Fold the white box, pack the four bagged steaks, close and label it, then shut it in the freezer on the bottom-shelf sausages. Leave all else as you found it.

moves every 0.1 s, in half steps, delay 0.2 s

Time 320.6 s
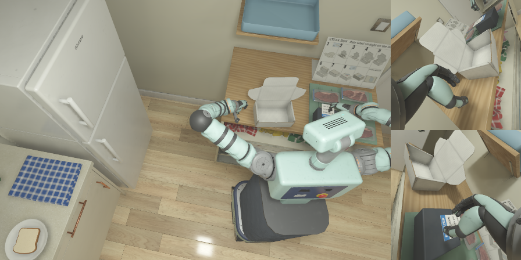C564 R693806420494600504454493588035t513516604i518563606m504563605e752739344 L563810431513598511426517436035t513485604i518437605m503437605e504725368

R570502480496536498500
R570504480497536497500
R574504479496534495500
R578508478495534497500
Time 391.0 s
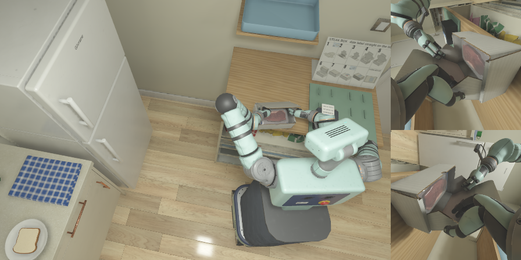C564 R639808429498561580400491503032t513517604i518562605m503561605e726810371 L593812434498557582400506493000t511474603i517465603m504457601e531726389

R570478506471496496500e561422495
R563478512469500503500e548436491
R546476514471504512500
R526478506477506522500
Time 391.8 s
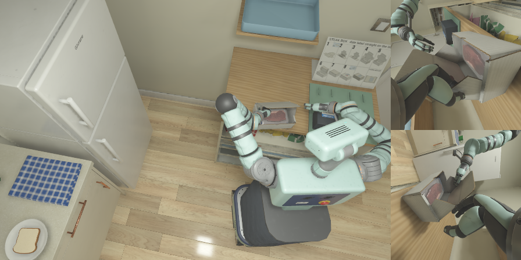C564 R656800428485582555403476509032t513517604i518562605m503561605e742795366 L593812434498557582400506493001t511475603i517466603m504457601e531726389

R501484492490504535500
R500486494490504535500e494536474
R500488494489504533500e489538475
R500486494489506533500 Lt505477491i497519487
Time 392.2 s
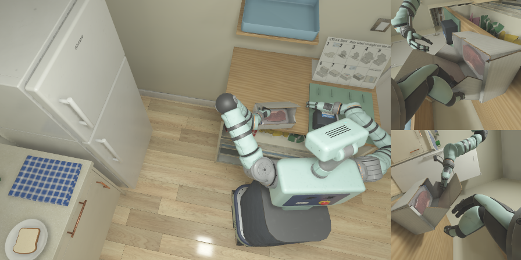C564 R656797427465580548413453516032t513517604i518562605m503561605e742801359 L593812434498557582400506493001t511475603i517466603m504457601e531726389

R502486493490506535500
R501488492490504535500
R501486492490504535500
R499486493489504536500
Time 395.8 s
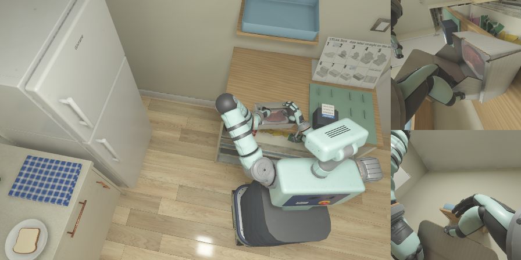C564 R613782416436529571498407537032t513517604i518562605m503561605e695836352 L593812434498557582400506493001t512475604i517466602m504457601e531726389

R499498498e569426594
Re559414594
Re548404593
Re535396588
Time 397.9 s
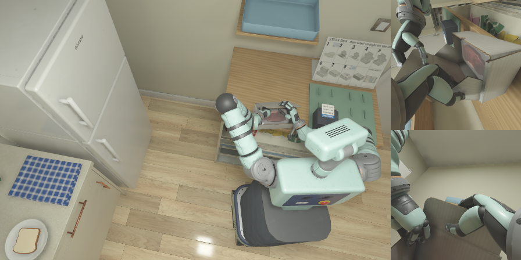C564 R613795426436531570498408539025t513521604i518558605m503558606e716803386 L593812434498557582400506493001t512475604i517466602m504457601e531726389

hold
Ri500499500m500499500
Rt500504501i500494500m500495500
hold
Rt500504500i500494500m500495500
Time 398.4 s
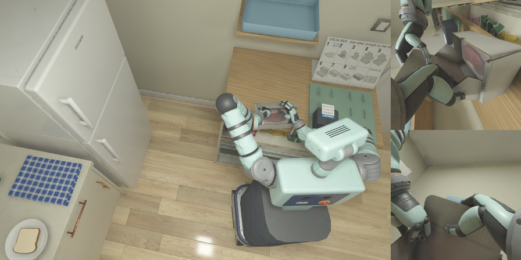C564 R613795426436531570498408540025t513520604i518557606m504557605e716803386 L593812434498557582400506493001t512475604i517466602m504457601e531726389

Rt500505500i500494500m500495500
Rt500506500i500499500m500495500
Rm500495500
Rt500505500m500494500
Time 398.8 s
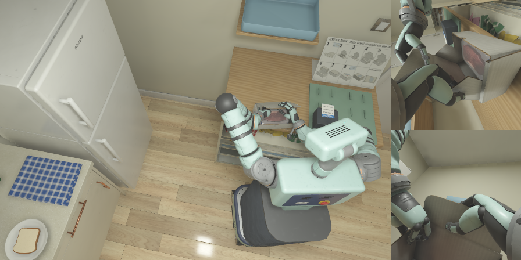C564 R613795426436531570498408540013t513526605i518551606m504551606e716803386 L593812434498557582400506493001t512475604i517466602m504457601e531726389

Rt500506500m500494500
Rt500506500m500494500
Rt500506500
Rt500502499i500498499m500499499
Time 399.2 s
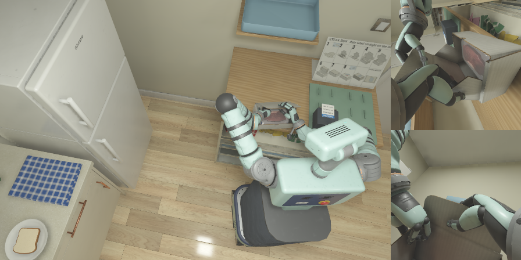C564 R613795426436531570498408540004t513532605i518552606m504544606e716803386 L593812434498557582400506493001t512475604i517466602m504457601e531726389

Rt501516493i499489496m500495496
Rt503528485i499481492m501490494
Rt505534479i499479490m501487492
Rt504532480
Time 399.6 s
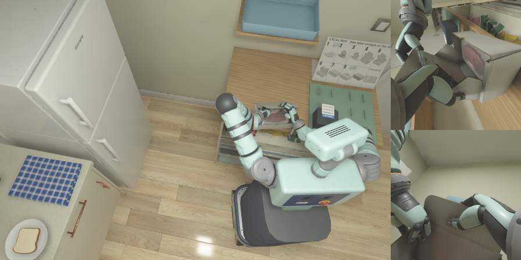C564 R613795426436531570498408540000t514535604i517547604m504543605e716803386 L593812434498557582400506493001t512475604i517466602m504457601e531726389

Rm499487492
hold
hold
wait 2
R500494497
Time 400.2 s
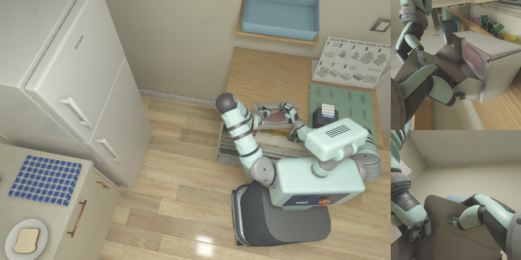C564 R613795426436532570498408540000t514536604i517547604m504543605e716803386 L593812434498557582400506493001t511475604i517466602m504457601e531726389

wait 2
Lt505479493
Lt502490497i499510494
Lt500500499i500499500
Rt503531481i499483492 Lt500501500m500499500
Lt500501500i500499501m500498500
Lt501502500i500499500m500497500
Lt501503500i500498501m500496501
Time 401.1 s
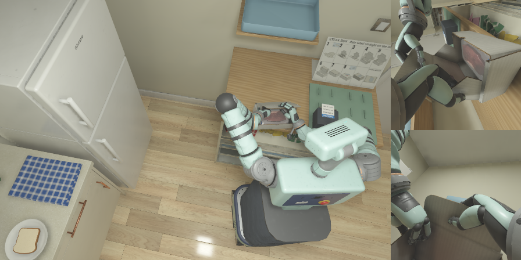C564 R613795426436532570498408540000t514536604i518547604m504543605e716803386 L593813434498557582400506493004t511477604i517464603m504456601e531726389

Lt501508500i501484501m500488502
Lt501512501i501468502m500484503
Lt501515501i500471502m500479503
Lt501514500i500475500m500481502
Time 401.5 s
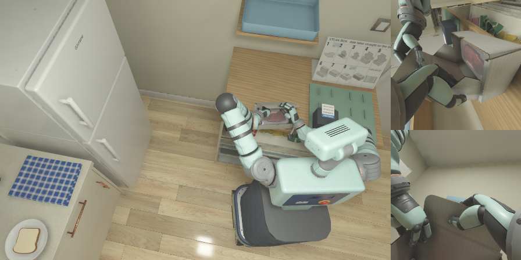C564 R613795426436532570498408540000t514536604i518547604m504543605e716803386 L593813435498557582400505494022t512484604i518452605m504446603e531726389

Lt501508500i500488500
Lt500503500
Lt500499500i500498500
hold
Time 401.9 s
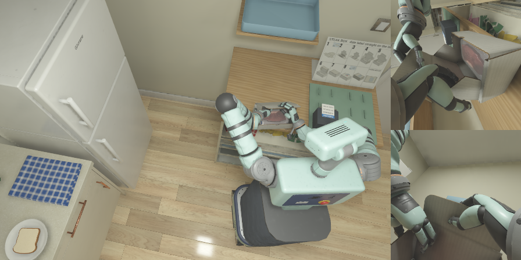C564 R613795426436532570498408540000t514536604i518547604m504543605e716803386 L593813435498557582400505494056t513496604i518427606m504428605e531726389

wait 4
L502494493
L501488486500498497500
R500496497t502530481m501486491 L501480473498494494500e474506488
L502472456496492493500e463506481
L486468459492496496500
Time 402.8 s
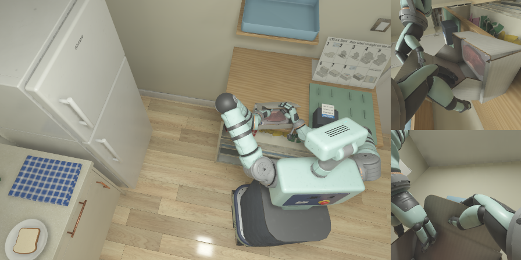C564 R613795426436532570498408540000t514536604i518547604m504543605e716803386 L594811433498558582401507492055t513495604i518427605m504427605e529726387

L461472475484500500500
L443474491476502502500
L433476502470502502500
L438480511468498496500
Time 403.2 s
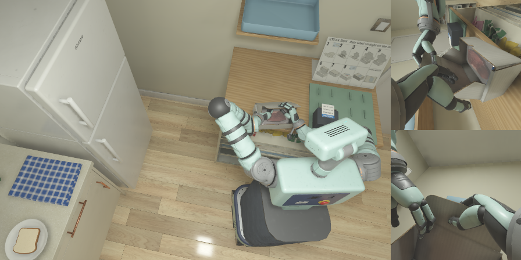C564 R613795426435531570498408540000t514536603i518547604m503543605e716803386 L588806426497565576401508489055t513495604i518427605m504427605e519721376

L449484517467494492500m499503500
L458492522467492489500m498513500
L464500525469492485500m496522500
Rt500529482i498481490m502485490 L467504526469492482500m495528501
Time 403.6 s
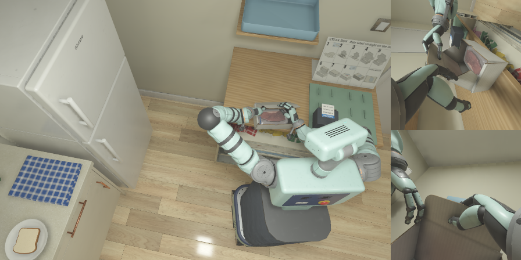C564 R612794426435531570498408540000t515537603i518548605m503543605e715803387 L577803427500582558401509487065t513494604i518427605m508407604e510721365

Rt503529481i498480489m502488493 L465506527472490482500m492534501
L464506528472488482500m491541501
L462506527472488482500m490543499
L462508527470488483500m491548497
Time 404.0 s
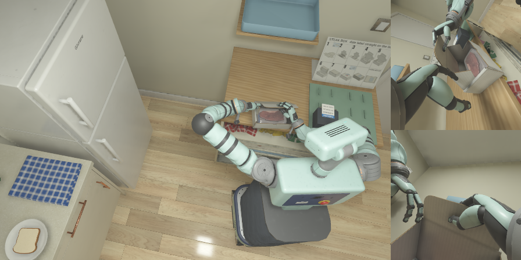C564 R611795427436531570498408540000t517539602i518549605m502544606e714803387 L572805431510592537403518481068t513494604i518427605m512400602e505730365

L462510530470488483500m491549496
Rt498524484i499478488 L465512527474486485500m491552493
L468512524478486490500
L474510519485490494500m492550492
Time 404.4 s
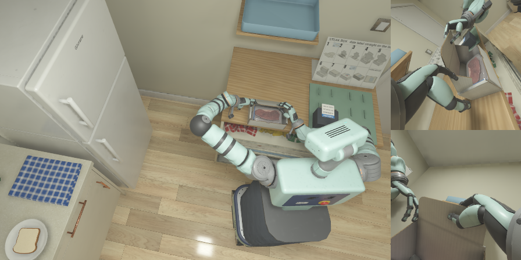C564 R612795426436531570498408539000t521542601i518550605m501544606e715803387 L567806435523596517407527474065t513494604i518427605m511405604e504736368

L481510511492490499500m495549490
hold
hold
Lm495548489
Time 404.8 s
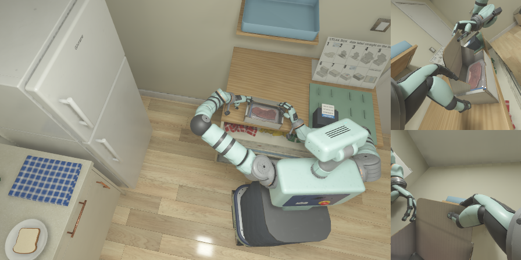C564 R612795426436531570498408539000t523543601i517550605m502543605e715803387 L565806436529595510409530471064t513494604i518427605m508409605e504738370

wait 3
L491508508m495548489
L497506505
L503504503
L506502500
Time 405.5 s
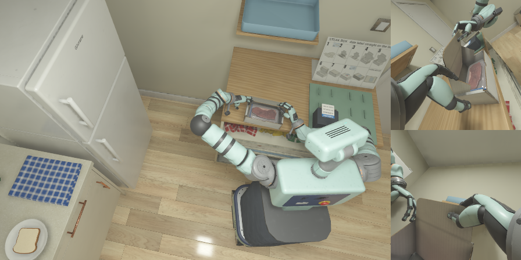C564 R611795426436531570498408539000t523543601i517550605m502543605e715803387 L566806436529595510410531471063t513494604i518427605m506411606e504738370

L503494495
L498486488m499542487
L486480486
L473480489
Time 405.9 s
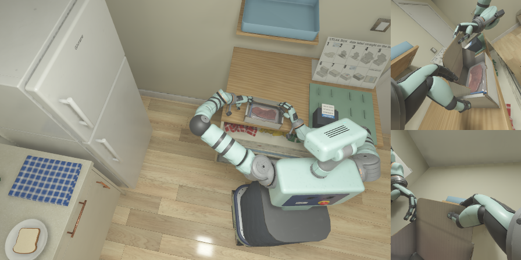C564 R612794426436531570498408539000t523543600i517550605m502543605e715803387 L568805434530595509410532469060t513494604i518427605m501417608e504736368

L453486500
L438490513
L439494518m504540487
L451496513
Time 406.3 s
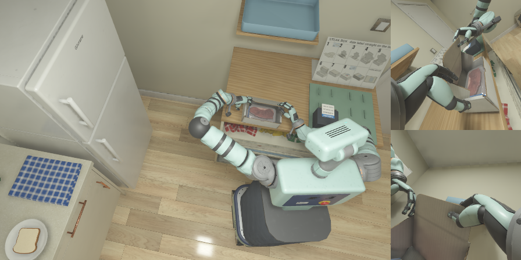C564 R612794426435531570498408539000t524545600i517550605m502543605e715803387 L563801432529595509410530470060t513494604i518427605m498417608e502735364

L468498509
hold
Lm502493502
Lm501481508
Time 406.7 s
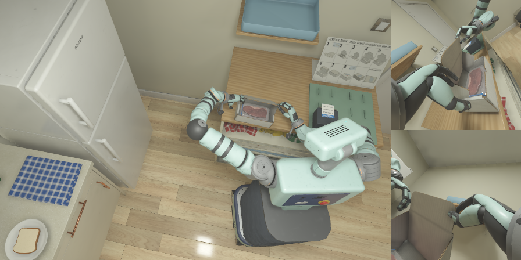C564 R612794426436531570498408539000t524546599i517550605m502542604e715803387 L555801434528596509410529468042t513494604i518427605m501452598e501735363

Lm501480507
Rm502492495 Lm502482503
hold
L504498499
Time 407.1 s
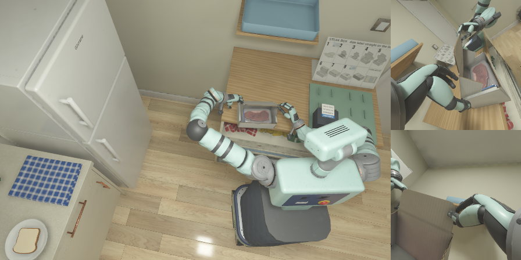C564 R612794426436531570498408539000t525545599i517551605m502541604e716802387 L554801434526596510410528467050t513494604i518427605m502436604e501735362

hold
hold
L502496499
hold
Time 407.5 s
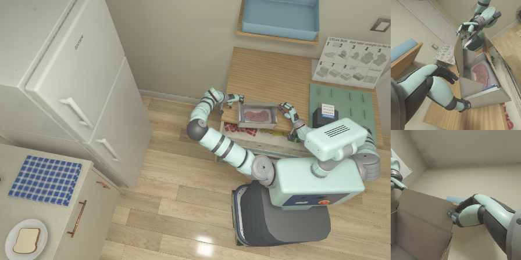C564 R612794426436531570498408539000t526545599i517550605m503542604e716802387 L555801435526596510410528466055t513494604i518427605m503427605e501735363

R500498497t496510494i500488495m501496497 L489496499t500505500i500495500m500495500
R497498497t500499500i500499500m500499500 L466494503t500511500i500489500m500490500
R493498498i500501500m500501500 L460502524502506499500t500512500i500491500m500488500
R489498499t499498500i500502500m500502500 L470518554502512496500i500492500
R483498501501502502500t499498500i500502500m500503500 L491532579502516493500
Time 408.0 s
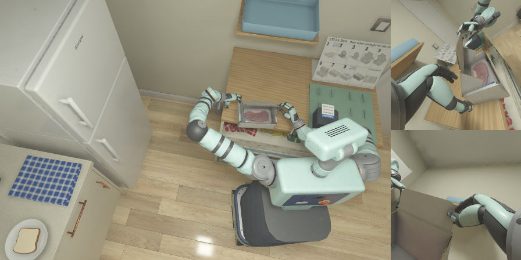C564 R612794426436531570498408539000t527544599i517552605m503542604e715803387 L549801437527596510410529468072t513503605i518418606m503419605e501736364

R479496502501504502500t499498500i500502499m500503500 L513538589502518490500
R470494505500506500500t494488504i500506500m500511501e459512511 L539542580504518492500
R457490505502510499500t491486505i500506500m500513501e439516515 L569544562503518495500
R449490504503512500500t490486504i500504500m500513501e431518514 L584544544502516496500
